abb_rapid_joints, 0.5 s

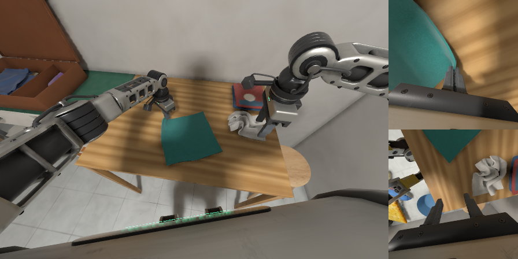R joints 75 70 -76 133 -93 94 -8, 320 -250 218, 0 0 -100, 94 -33 0, 51. L joints 66 3 -77 39 66 -78 -18, 561 67 39, 0 0 -100, 81 58 0, 3. Torso joints 441. Base. Head -8 55. Camera 111 -10 543, 57 -8 -82, -14 -99 0
T_ROB_R: MoveAbsJ [75.3,69.7,-75.5,132.9,-93.5,94.1,-8.4], vmax, fine, tool0;
T_ROB_R: g_MoveTo 50.5;
T_ROB_L: MoveAbsJ [65.5,2.7,-76.9,38.9,65.5,-78.0,-18.3], vmax, fine, tool0;
T_ROB_L: g_MoveTo 2.6;
Set_torso [440.9];
Set_base [0.0,0.0,0.0];
Set_head [-8.1,55.0];

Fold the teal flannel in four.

T_ROB_R: MoveAbsJ [75.7,69.6,-74.9,132.9,-92.7,94.8,-8.4], vmax, fine, tool0;
T_ROB_L: MoveAbsJ [67.9,5.5,-76.1,45.6,66.3,-82.6,-15.4], vmax, fine, tool0;
T_ROB_L: g_MoveTo 0.0;
Set_torso [407.3];
